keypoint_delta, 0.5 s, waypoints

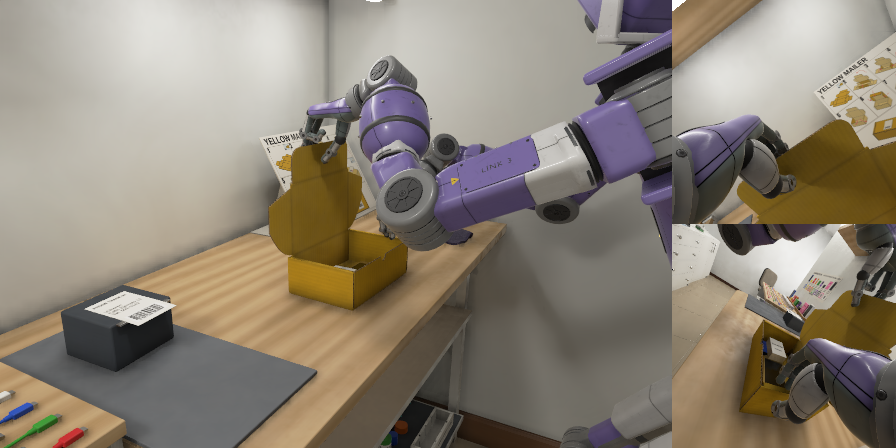R 136 348 1114, -18 97 -13, -78 -22 -59, 24, tips 15 27 124, 24 67 126, 6 66 124, -10 40 66. L -35 163 1062, -31 93 20, 78 37 -51, 18, tips 15 -30 124, 24 -64 125, 7 -61 125, -10 -40 66. Base. Camera 1214, 0 28 96, 100 0 0

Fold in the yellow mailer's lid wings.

R499508501508502502501502497t501500501i500499500m501502504r500500500 L499500501490496507511506492t499495500i500508500m500511499r501500500 B500500500
